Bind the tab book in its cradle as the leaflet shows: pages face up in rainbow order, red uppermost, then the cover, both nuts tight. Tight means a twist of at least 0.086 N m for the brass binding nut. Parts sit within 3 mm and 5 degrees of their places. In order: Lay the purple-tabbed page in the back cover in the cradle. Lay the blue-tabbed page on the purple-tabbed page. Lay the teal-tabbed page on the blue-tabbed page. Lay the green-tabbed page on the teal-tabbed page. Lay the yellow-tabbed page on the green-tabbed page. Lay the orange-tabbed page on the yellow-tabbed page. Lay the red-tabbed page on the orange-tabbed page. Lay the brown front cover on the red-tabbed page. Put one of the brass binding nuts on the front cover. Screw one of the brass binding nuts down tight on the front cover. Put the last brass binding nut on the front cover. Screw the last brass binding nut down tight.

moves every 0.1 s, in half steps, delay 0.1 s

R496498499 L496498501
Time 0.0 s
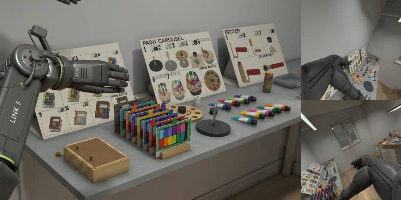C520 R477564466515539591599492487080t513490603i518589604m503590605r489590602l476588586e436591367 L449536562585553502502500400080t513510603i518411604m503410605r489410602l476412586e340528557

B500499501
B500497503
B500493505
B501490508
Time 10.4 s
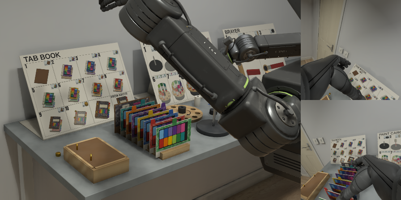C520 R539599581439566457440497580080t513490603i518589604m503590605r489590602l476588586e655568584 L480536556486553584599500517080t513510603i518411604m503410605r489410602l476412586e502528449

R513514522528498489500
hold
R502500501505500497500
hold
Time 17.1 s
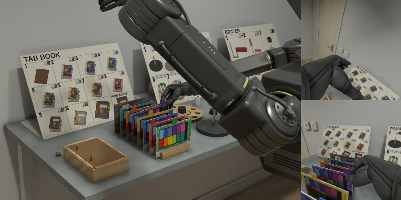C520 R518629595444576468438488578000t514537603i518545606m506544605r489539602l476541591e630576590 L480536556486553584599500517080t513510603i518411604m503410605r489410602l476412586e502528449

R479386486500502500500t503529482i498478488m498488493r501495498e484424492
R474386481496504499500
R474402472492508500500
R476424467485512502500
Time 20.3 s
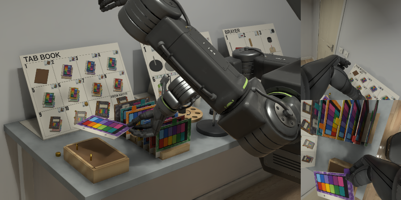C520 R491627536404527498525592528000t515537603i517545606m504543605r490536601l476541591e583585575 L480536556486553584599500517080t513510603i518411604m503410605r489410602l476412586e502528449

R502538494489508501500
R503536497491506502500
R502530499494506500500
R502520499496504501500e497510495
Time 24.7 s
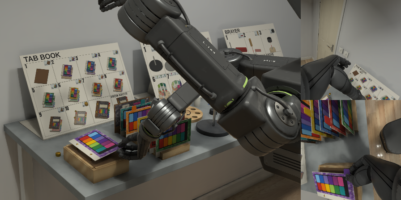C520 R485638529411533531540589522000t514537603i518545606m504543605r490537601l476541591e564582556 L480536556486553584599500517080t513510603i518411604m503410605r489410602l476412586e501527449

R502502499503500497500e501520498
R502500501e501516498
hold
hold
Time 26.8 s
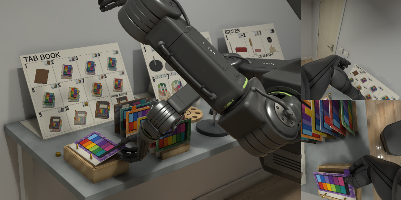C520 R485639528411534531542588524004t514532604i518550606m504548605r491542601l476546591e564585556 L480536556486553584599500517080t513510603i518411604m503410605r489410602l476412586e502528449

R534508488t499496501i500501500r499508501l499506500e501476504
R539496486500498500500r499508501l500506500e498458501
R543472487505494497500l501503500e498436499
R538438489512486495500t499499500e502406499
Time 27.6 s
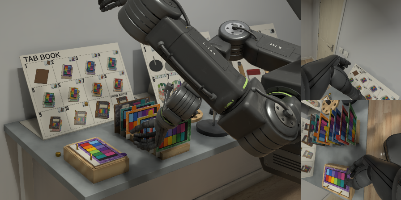C520 R495624526408534522540582540010t513528604i518551606m504551605r490551602l477553591e566562556 L480536555486553584599500517080t513510603i518411604m503410605r489410602l476412586e502528449

R536450553529466491500
R542470561529466491500
R546480568529466491500
R546482568531464492500
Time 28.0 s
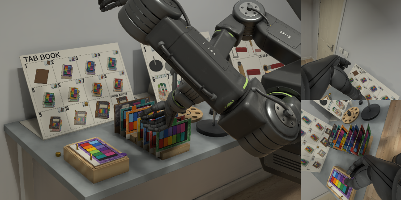C520 R501616535407536508533571562010t513528605i518551606m504551605r490551602l477553591e575547560 L480536556486553584599500517080t513510603i518411604m503410605r489410602l476412586e502528449

R547484566531464492500e568466539
R545486564531464492500e569468535
R545488564530466489500e571478537
R543492563530466489500e578500550
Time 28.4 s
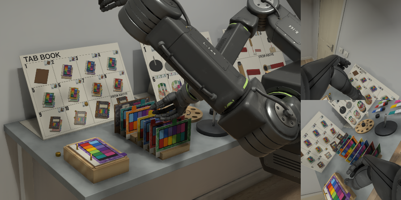C520 R509613546409541494520556580010t513528605i518551606m504551605r490551602l477553591e587541567 L480536556486553584599500517080t513510603i518411604m503410605r489410602l476412586e502528449

R542494561529466491500e584522559
R542498559529464491500e589538561
R540498558531464492500e594544558
R539502556531464492500e594550552
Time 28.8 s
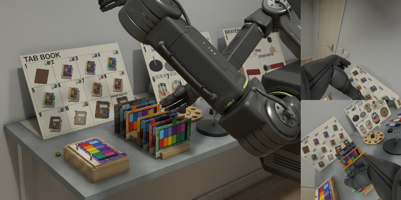C520 R517613557414548483504539592010t513528605i518551606m504551605r490551602l477553591e602543577 L480536556486553584599500517080t513510603i518411604m503410605r489410602l476412586e502528449

R538506553531464492500e594552544
R536508553529464493500e590554534
R536510553529466493500e590554528
R534510550531466492500e584550520
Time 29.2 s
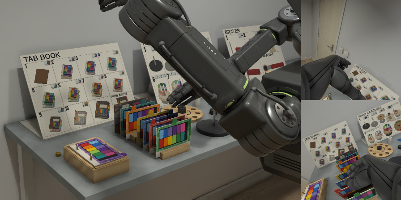C520 R523614567422557474484522596010t513528605i518551606m504551605r490551602l477553591e619551585 L480536556486553584599500517080t513510603i518411604m503410605r489410602l476412586e502528449

R535512549531464492500e581550513
R533512548531464492500e577546508
R533510548529464491500e574540503
R533510548531464492500e566534499
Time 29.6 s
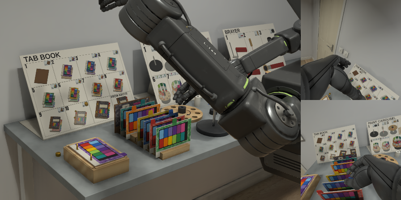C520 R530617576431566469464505593010t513528605i518551606m504551605r490551602l477553591e634560588 L480536556486553584599500517080t513510603i518411604m503410605r489410602l476412586e502528449

R533510548531464492500e555530496
R528516543529466493500e540528496
R520520534524470494500e523522498
R507524520518480494500e506522502
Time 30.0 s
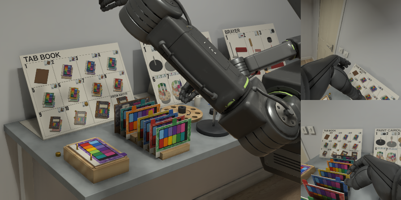C520 R535620584442575468444492583010t513528605i518551606m504551605r490551602l477553591e644566587 L480536556486553584599500517080t513510603i518411604m503410605r489410602l476412586e502528449

R495528505511488497500e488526505
R489524495504496499500e484526506
R489514493e486520505
R495506495e493514502
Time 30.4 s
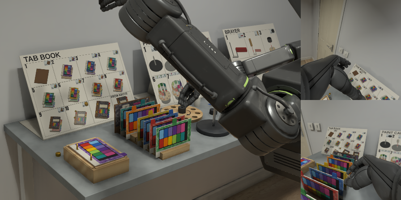C520 R535625586446578469438488578010t513528605i518551606m504551605r490551602l477553591e645570588 L480536556486553584599500517080t513510603i518411604m503410605r489410602l476412586e501527449

Re496508501
hold
R501498496
hold
hold
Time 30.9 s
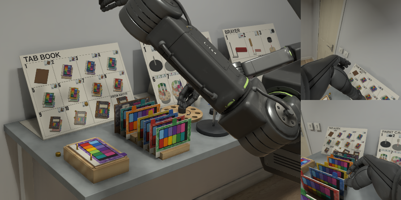C520 R534625586445578469439488578010t513528605i518551606m504551605r490551602l477553591e644572588 L480536556486553584599500517080t513510603i518411604m503410605r489410602l476412586e502528449

hold
hold
R499498496
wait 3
R490514491
R481528487502498501500e476528506 Le499502504
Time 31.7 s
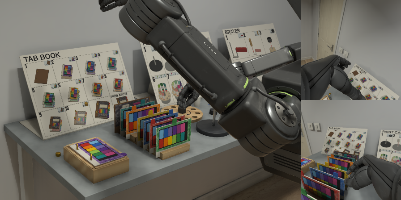C520 R534625585445578469439488578010t513528605i518551606m504551605r490551602l477553591e644572588 L480536556486553584599500517080t513510603i518411604m503410605r489410602l476412586e502528449

R477532484e471532507
R479530486t500503500i500496500m500498500r500496500l500498500e471528507
R483522487t500505500i500493500m500495500r500494500l500496500e476516506
R487518488t500505500e481514501
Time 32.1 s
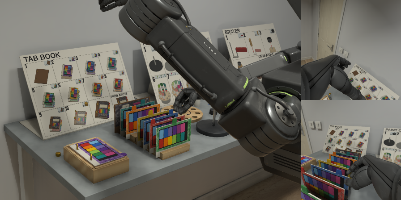C520 R531630584446578469438487577009t513528605i518550606m504550605r490551603l477552591e640576589 L480536556486553584599500517080t513510603i518411604m503410605r489410602l476412586e501528449

R492510492t500505500i500493499m500495500r500494499l500496500
Rt500505500m500495500l500496500
Rt500507497i499495498m500499499r500494500l500493500
Rt502521490i498488494m500497497l500494500
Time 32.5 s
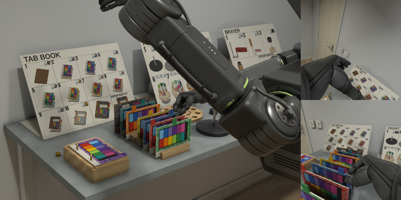C520 R529633582445578469438487577000t513532605i518544606m504544605r489543602l476547591e638578589 L480536556486553584599500517080t513510603i518411604m503410605r489410602l476412586e501528449

Rt504532481i498481490m500494495
Rt505533479i498479488m500492495l501498500
Rt505531481i499477489
R501492498i498477488m501491496
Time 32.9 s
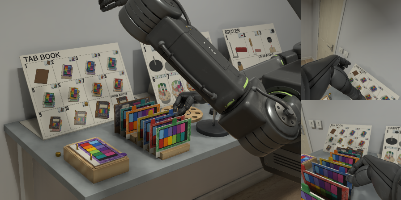C520 R529633582445578469438487577000t513536603i517545606m503544604r489539602l476542591e638578589 L480536556486553584599500517080t513510603i518411604m503410605r489410602l476412586e501528449

R500468500501500498500t504530481l500499500
R498440501
R492412498
R486394490500500500500
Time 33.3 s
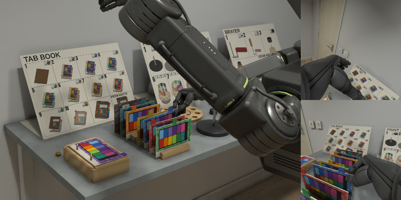C520 R528628583446578469438488578000t514536603i518544606m504544604r489539602l477541592e638575589 L480536556486553584599500517080t513510603i518411604m503410605r489410602l476412586e501528449

R477384486498502499500
R472386480496504501500e479438494
R469404475491508502500
R471426469485514502500
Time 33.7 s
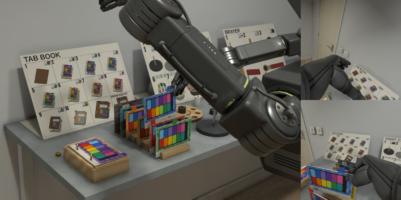C520 R525609581445578469439489578000t513536603i518544606m504544605r489539603l477540592e637565589 L480536556486553584599500517080t513510603i518411604m503410605r489410602l476412586e501528449

R470454465477520502500
R471478461470526502500
R470492459468528504500
R470498457466530503500
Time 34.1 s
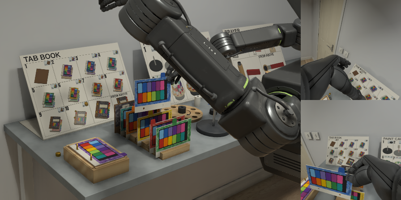C520 R519599576441573466448498586000t513536603i518544606m504544605r489539603l477540592e631560588 L480536556486553584599500517080t513510603i518411604m503410605r489410602l476412586e501528449

R471502455466530503500
R473502455466532503500
R473502455466532503500e444496493
R470500457466532503500
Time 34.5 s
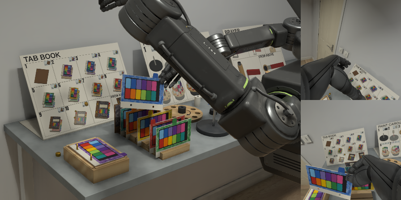C520 R514599568433564463465517592000t513536603i518544606m504544605r489539603l477540592e622561588 L480536556486553584599500517080t513510603i518411604m503410605r489410602l476412586e501528449

R470500457466530503500
R471502455465530505500
R471502455464532505500t503529482m500490494r500499499
R471504455464532503500
